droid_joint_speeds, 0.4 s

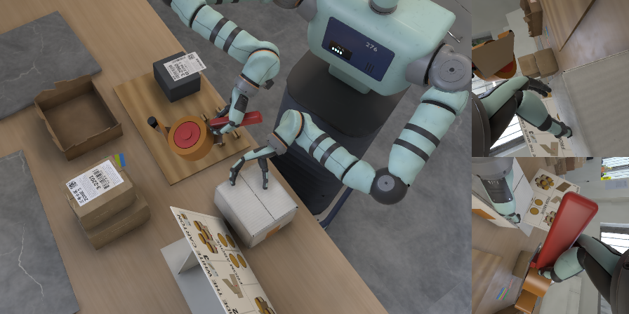R joints 85 65 -74 139 73 -111 79, 458 -175 256, 38 -52 -76, 80 60 -2, 16, tips 13 23 105, 19 51 106, 3 53 105. L joints 69 21 -86 106 28 -105 64, 476 -40 115, 72 40 -56, -51 86 -5, 76, tips 13 5 104, 18 -84 105, 4 -83 106. Torso joints 238. Base. Camera 998 182 1282, -42 -23 -88, -60 80 8

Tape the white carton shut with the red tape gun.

[0.00, -0.09, 0.37, -0.18, 0.04, 0.97, -0.81, 0.99, 0.000, 0.000, 0.000, 0.000, 0.000, 0.000, 0.000, 0.000, 0.000, 0.00, 0.00, 0.00, 0.00, 0.00, 0.00, 0.00, 0.10, 0.000, 0.000, 0.000, 0.000, 0.003, 0.000, 0.000, 0.000, 0.000, 0.000, 0.000, 0.000, 0.000]
